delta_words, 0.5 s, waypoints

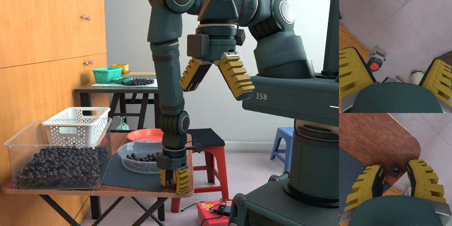R 14 415 846, 0 100 0, 67 0 -74, 38. L 80 94 557, 0 100 0, 67 0 -74, 87. Camera 953, 0 22 97, 100 0 0

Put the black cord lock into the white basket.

R down 3 close 8 L right 0 open 1
